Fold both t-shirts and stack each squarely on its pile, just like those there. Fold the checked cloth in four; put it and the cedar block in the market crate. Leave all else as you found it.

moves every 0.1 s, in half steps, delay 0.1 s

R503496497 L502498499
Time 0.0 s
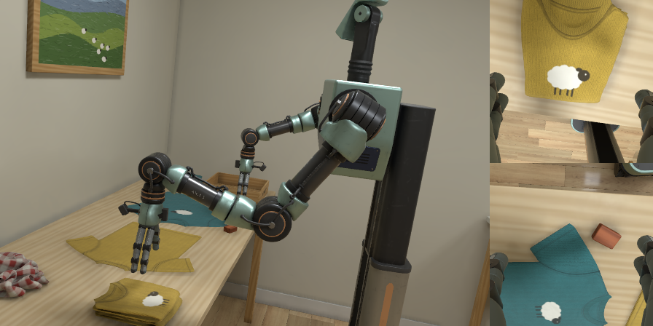C511 R513621715500600500491500400126t500425646i512574647m488574647e586531715 L451621529500600500509500600126t500575645i512426647m488426647e527584522

B500495495
B501482482
B502465466
B502452453
L504494517 B502449449
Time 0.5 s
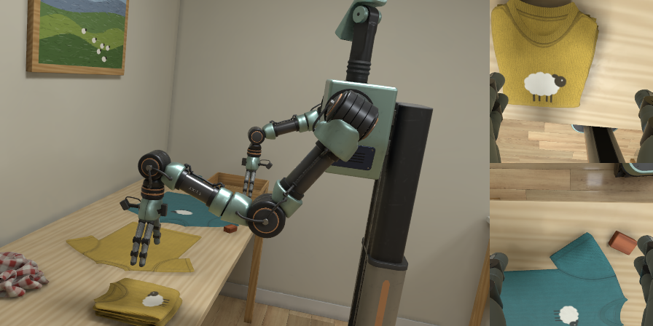C511 R525620731500600500482501402126t500425646i512574647m488574647e599532727 L448622552500600501518499598126t500575645i512426647m488426647e523584539

B502453453
B502466466
B501484484
hold
hold
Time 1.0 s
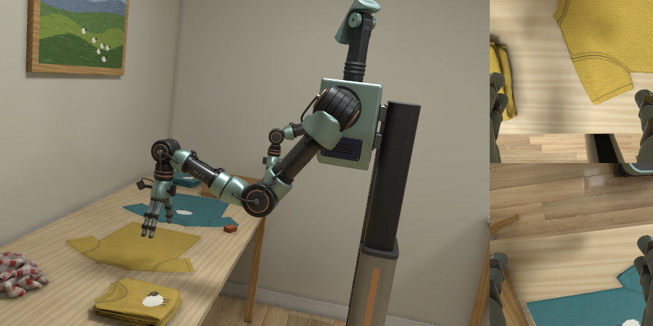C511 R543621754500600499473499404126t500425646i512574647m488574647e615531740 L448621583500600499528501596126t500575645i512426647m488426647e521584561

hold
hold
hold
hold
hold
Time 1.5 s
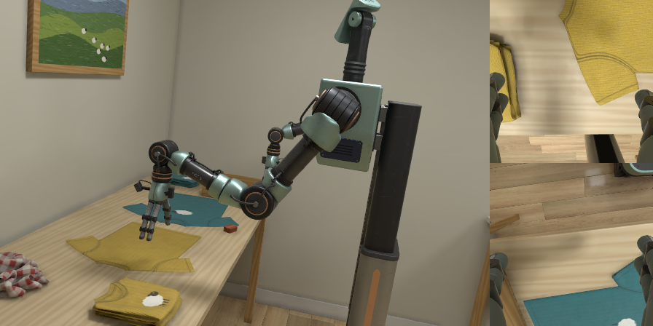C511 R542621753500600499472499404126t500425646i512574647m488574647e615532739 L447621583500600500528500596126t500575645i512426647m488426647e521584561

hold
hold
hold
B503500500
B514499500
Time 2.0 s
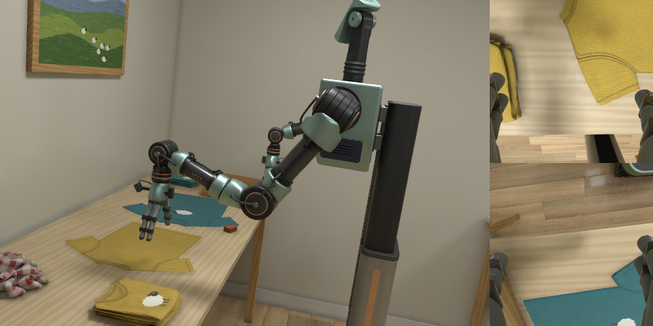C511 R542621753500600500473500404126t500425646i512574647m488574647e615532740 L447621582500600500528500596126t500575645i512426647m488426647e521584561

B529498500
B541497500
B544497500
B535498500
B519499500
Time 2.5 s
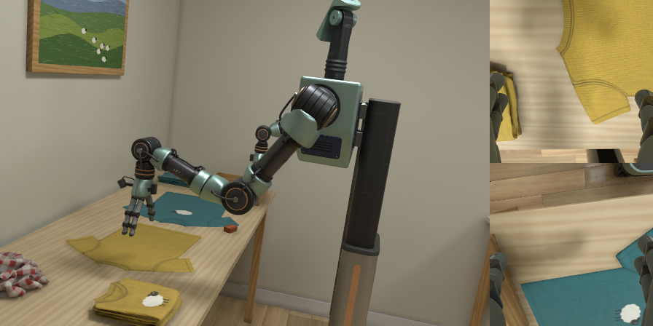C511 R523622760501600499473500404126t500425646i512574647m488574647e598532746 L428622589501600499528500596126t500575645i512426647m488426647e504584567

hold
hold
hold
hold
L487506503
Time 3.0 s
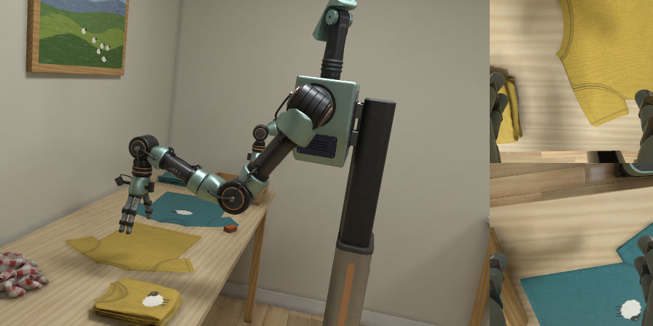C511 R526621759500600500473500404126t500425646i512574647m488574647e597532746 L431620588500600500528500596126t500575645i512426647m488426647e503584567

hold
hold
hold
hold
hold
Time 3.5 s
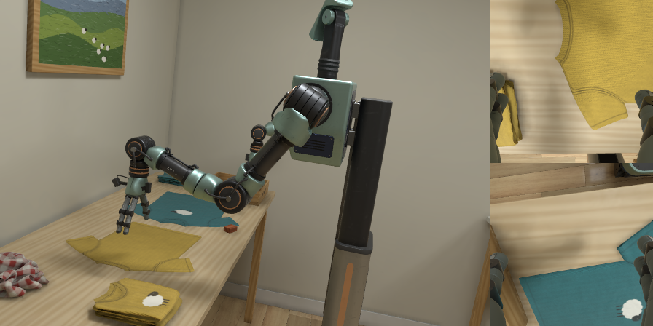C511 R524621759500600500473500404126t500425646i512574647m488574647e596531746 L429621589500600500528500596126t500575645i512426647m488426647e503584567

R501496492500504500500t500501500i500499500m500499500 L500500500500504500500t500499500i500501500m500501500
R498498481499506498500t500502500 L498500501501506502500t500498500
R496498470497510500500t500504502i500497501m500497501 L501498502503510500500t500495501i500504501m500504501
R498498463497514500500t500503500i500497500m500497500 L506498501503514500500t500497500i500503500m500503500
R496496454497518500500t500504501i500497501m500497501 L507500502504518502500t500495501i500504501m500504501
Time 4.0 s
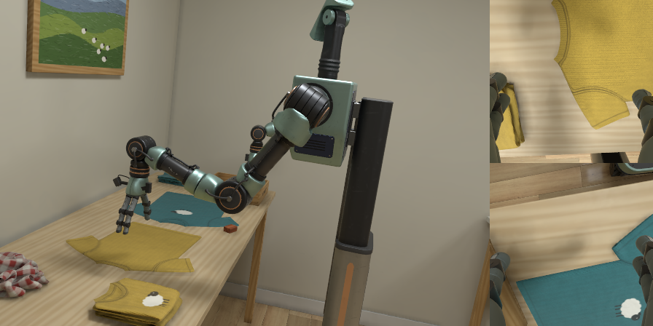C511 R523621756500600498467498405126t500428646i512572647m488572647e597534746 L429621589500600501533499594126t500572646i512429647m488429647e503584567

R491498445497522500500t500511503i500492503m500492503 L508502504506522501500t500488503i500509502m500509502
R488500438497526500500t500502499i500497499m500497499 L509502505506524501500t500497499i500504499m500504499
R483502431494528499500t500500498i500494498m500494498 L511502507507528502500i500502499m500502499
R480504428494530499500t500498498i500501498m500501498 L515504509507530502500t500502498i500501499m500501499
R479506427494530499500t500505499i500498499m500498499 L518506506508532501500t500499499i500503499m500503499
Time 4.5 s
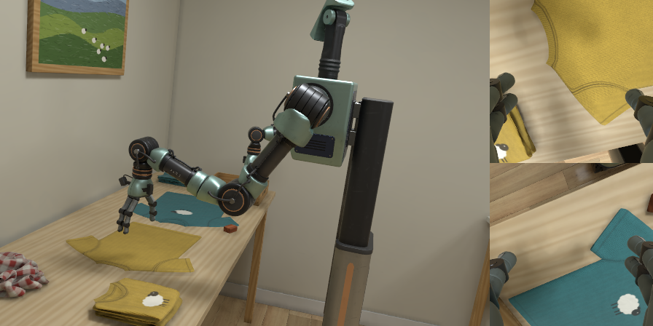C511 R519622741500600494448495415113t500433646i512563647m488563647e598547741 L431622591499600506552496585114t500566646i512435647m488435647e505585567

R477506424494532499500t500504500i500496500m500496500 L521508506508532501500t500496500
R475506425494532499500t500507500i500492500m500492500 L521508504508532501500t500495500i500504500m500504500
R474508426494532499500t500503500i500496500m500496500 L525510505508532501500i500505500m500505500
R472510430494532499500t500506500i500496500m500496500 L524510504507530502500t500493500i500505500m500505500
R469512430494532499500t500508500i500496500m500496500 L525512505507532502500t500491500i500505500m500505500
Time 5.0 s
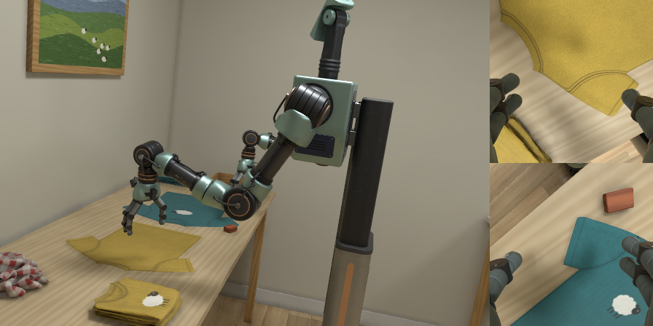C511 R513624722498599490426492434101t500440646i512558647m488558647e594570727 L437624594501599513574491566102t500560646i512442647m488442647e509588565

R469512430494532499500t500508500i500492500m500492500 L528514506507532502500t500491500i500505500m500505500
R467512431496530498500t500507500i500495500m500495500 L529512504507532502500t500493500i500505500m500505500
R467512434495530497500t500506500i500493500m500493500 L531514503507530502500t500494500i500509500m500509500
R466514432493532498500t500506500 L532514505507532502500t500494500i500505500m500505500
R465516435493532498500t500506500i500492500m500492500 L532516505506532501500t500494500i500508500m500508500
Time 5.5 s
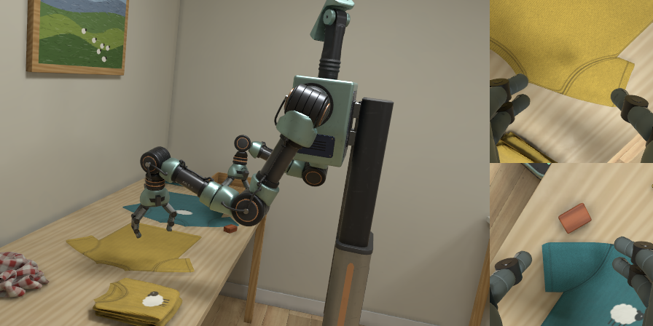C511 R502628703496599485409490460080t500452646i512549647m488549647e581590700 L444629595503598518591490539079t500548646i512451647m488451647e517591563

R465516435493532498500t500506500i500495500m500495500 L532514505504530502500t500494500i500505500m500505500
R463516435493532498500t500506500i500495500m500495500 L532516505504530505500t500494500i500508500m500508500
R462516438493530495500t500506500i500495500m500495500 L535518505504532505500t500494500i500505500m500505500
R462518438493530495500t500503499i500491500m500491500 L537518504504532505500t500496500i500505500m500505500
R459522440492530496500t500504499i500495500m500495500 L539522504502530506500t500496500i500505500m500505500
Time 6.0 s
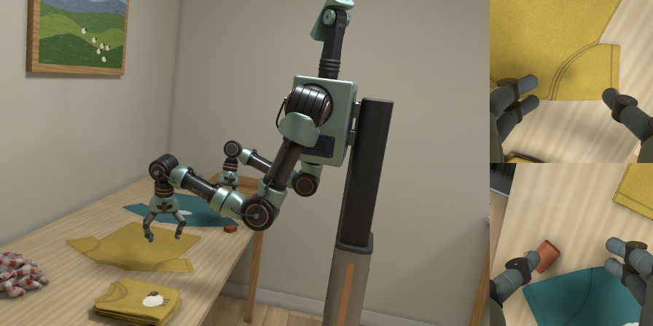C511 R492633687495598480401492488062t500460646i512540647m488540647e570595679 L453633597506598520599492512062t500539646i512460647m488460647e524593564

R455526441492532496500t500505500i500495500m500495500 L545526505502530506500t500495500i500505500m500505500
R450530445491530495500t500505500i500495500m500495500 L549530504502530506500t500495500i500505500m500505500
R451530449491528495500t500505500i500495500m500495500 L550530501502530506500t500495500i500505500m500505500
R453530455492526496500t500505500i500495500m500495500 L548530502501526504500t500495500i500505500m500505500
R458526462493524498500t500505500i500495500m500495500 L542528502501522504500t500495500i500505500m500505500
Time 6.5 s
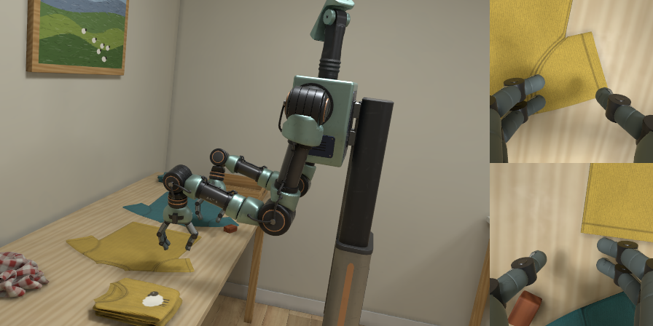C511 R480641673494596473401497514048t500467645i512533647m488533647e560594667 L465641598506598520599497486048t500532646i512467647m488467647e537595565

R466522468496520498500t500505500i500495500m500495500 L537524501501520504500t500496500i500505500m500505500
R471520474496514498500t500505499i500496499m500496499 L531518500501516504500t500496500i500505500m500505500
R479514481496510498500t500512497i500490498m500490498 L524512501500512503500t500497499i500502499m500502499
R486510486497508500500t500502500i500498500m500498500 L518510500500508503500t500491498i500506499m500506499
R494504492t500506499i500494499m500494499 Lt500497500i500502500m500502500
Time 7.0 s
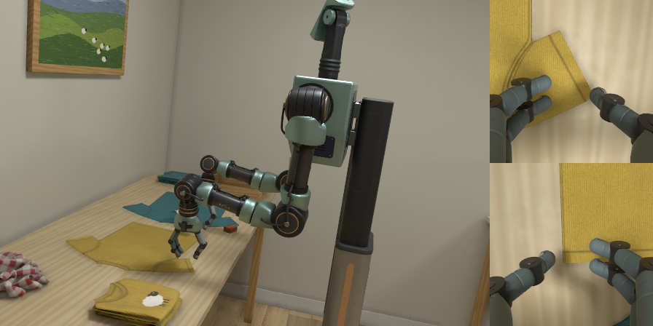C511 R473646667492595471403500526030t500477644i512524646m488524646e554593664 L471646598506598520596500473037t500527645i512472646m488472646e544595566

Rt500495502i500502501m500502501 Lt500495499i500504500m500504500
Lt500504501i500499501m500499501
Rt500495501
hold
hold
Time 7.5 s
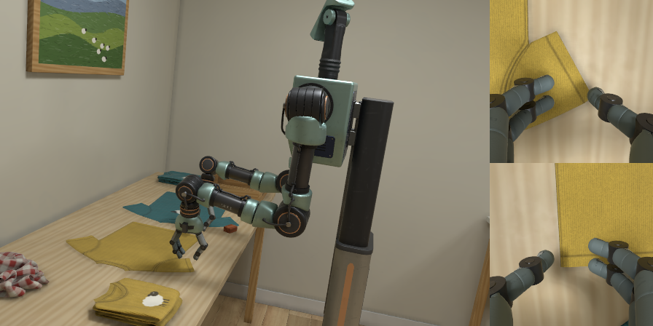C511 R472646666492595471404500527035t500473646i512525647m488525647e554593663 L472646598505598520596500473035t500526645i512474647m488474647e545595566

R503496500500502500500 L503498500
L504498499
R503496500500500500500
hold
hold
hold
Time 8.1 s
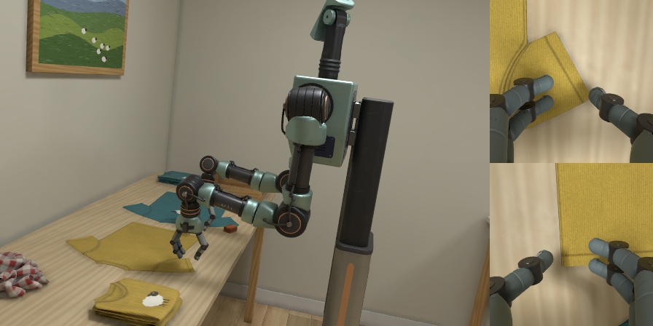C511 R472646667492595471404500528036t500473645i512525647m488525647e554593663 L472646598505598520596500473035t500526646i512474647m488474647e546595566

R500504500500502503500 L501502502501500502500
R500510500501502507500 L501508502501500504500
R502516499502502509500 L503514500502500506500
R502518499502504512500 L501518502502498509500
R500520500500504513500 L501520502503498510500
R500520500500504513500 L501520502502498509500
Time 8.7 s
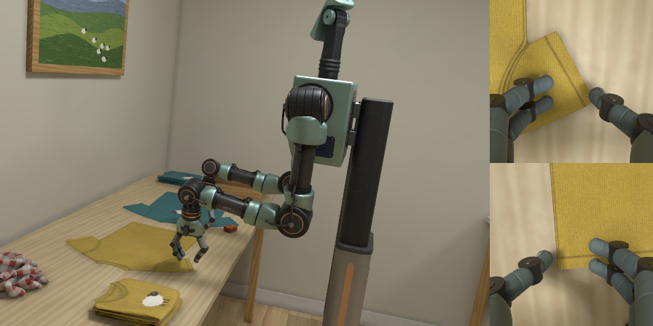C511 R472649667484595472405493530036t500473645i512525647m488525647e558594663 L472649598501598521596505473036t500527646i512474647m488474647e549595565

R500518500502502512500 L501516502502498509500
R500514500502502509500 L501512502
L503506500501500504500
hold
hold
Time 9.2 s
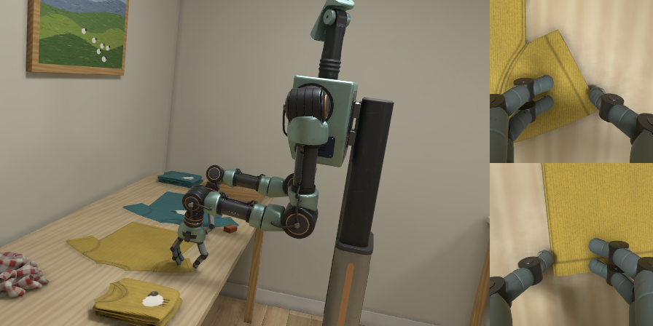C511 R471653667477594473406486532036t500473645i512525647m488525647e561594662 L472653599496597523596510474036t500527646i512474647m488474647e551595565

hold
R502500499 L500500500
R502502499 L500502500
R500504497 L501504502
R499504498 L501504502
R499504498 L501504502
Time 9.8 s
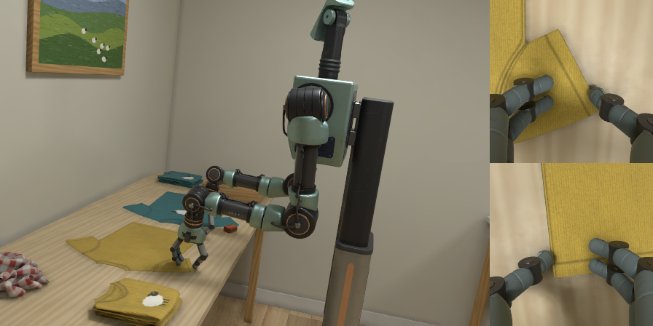C511 R471654666477594473406486532036t500473645i512525647m488525647e561594662 L472654599495597523596511474036t500527646i512474647m488474647e551595565

L500504500
L500504500
L500506500t500501500
hold
hold
hold
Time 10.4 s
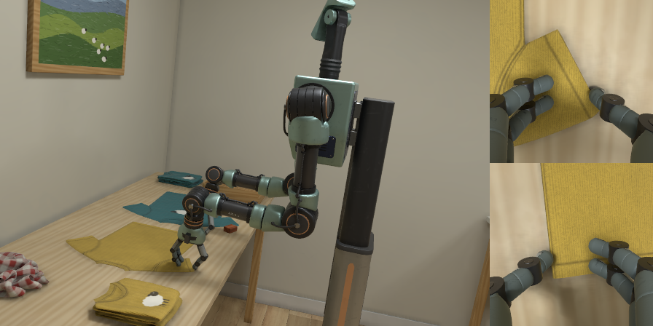C511 R471654666478594473406487531036t500473645i512525647m488525647e560594662 L472654599495597523596511474036t500527645i512474647m488474647e551595565

R499504498499500498500 L501504502499500498500
R499506498498498494500t500501501 L500504500500500497500
R499506498499498493500 L500506500500500497500t500501501
R500504500499498493500 L502506499499500496500
R500506500499498493500 L502506499499502496500
R500506500497498493500 L500504500499502496500
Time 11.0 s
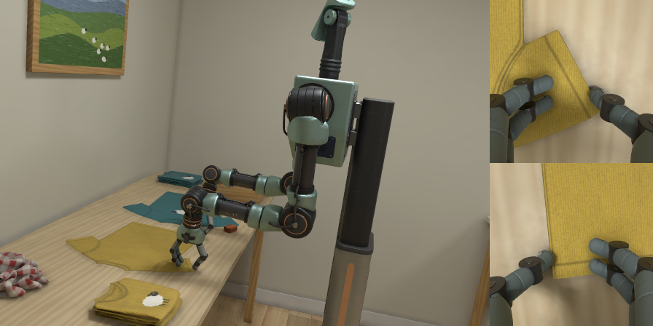C511 R471654666483594471405492530035t500474646i512525647m488526647e557593664 L472654599499598522596507474036t500526645i512474647m488474647e548595565

hold
Lt500501501
Rm500502501 Lm500499500
R503504497t500500499
Rm500503501
hold
Rm500502501 Lt500499500i500501500
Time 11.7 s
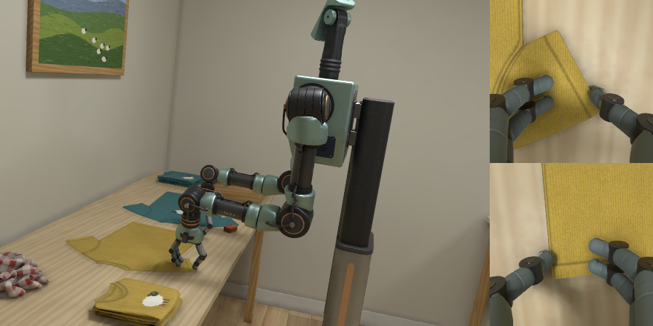C511 R470654666485594470405495530035t500473645i512525647m488525646e556593664 L471654599500598522596506473036t500527646i512474647m488474646e548595566

R502504499t500504499i500497499m500499500 Lt500495499i500503499m500502500
R500504500500500500500t500503500i500497500m500498501 L500504500t500491498i500507499m500506499
R500504500t500504499i500497499m500498500 L498504501499500498500t500485495i500511497m500511497
R500504500500500500500t500510497i500492498m500493499 L498504501t500480492i500515495m500516495
R500504500500500500500t500501500i500499500m500500501 L500504500t500484494i500514496m500514496
R500504500t500507498i500494499m500494499 L498502501t500491497
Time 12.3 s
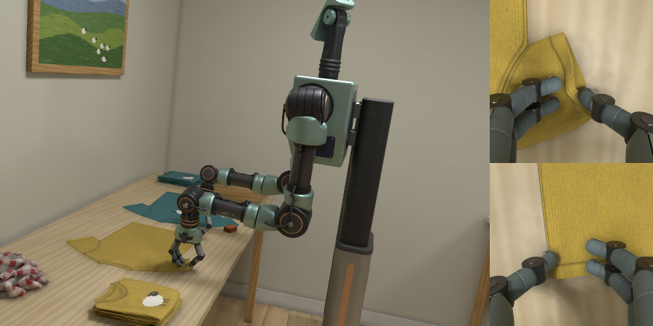C511 R469654667485594470405494530022t500481643i512520645m488520645e555593665 L471655599501598521596505473005t500509640i512488643m488486643e547595566

R500504500500500500500t500515494i500487496m500487496 L497500500t500501502i500502501m500502501
R500504500t500522490i500482493m500483494 L498502501t500507505i500496503m500497503
R497504500t500518492i500485494m500485495 L498502501m500496503
Rt500510496i500490497m500490497 L497504503t500503502i500498501m500497503
R497500500t500505499i500494499m500492499 Lt500499500i500502500m500498502
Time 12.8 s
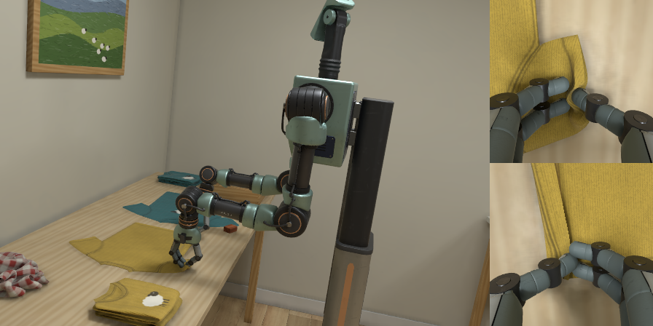C511 R468655667484594470405493529000t500499637i512505640m488507641e554593665 L470655600501598521596505473004t500510643i512488645m488491643e545595566

R497502500t500506499i500494499 L497504500t500496499i500504499m500500502
R496504501i500493498m500493498 L497504500t500491497i500507498m500503500
R497504500t500506498i500492498m500494499 L496504501t500487494i500510496m500507498
R497504500t500506498 Lt500484492i500512495m500509497
R497504500t500509496i500490496m500494498 L496504501t500483491i500512495m500510497
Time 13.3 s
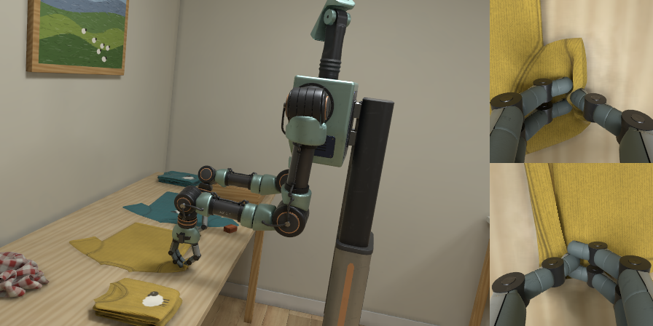C511 R467655667484594471405493530000t500499639i512504643m488502641e553592665 L469655600501598521596505473000t500507642i512494644m488494642e544595566

R497506500t500511495i500489495m500493498 L496504501t500482490i500512494m500511496
R498506501t500512494i500488495m500492497 L496504501i500512494m500512496
R498504501i500488494
Rt500513493i500487494m500492497 Lt500482490i500512494
Lm500512495
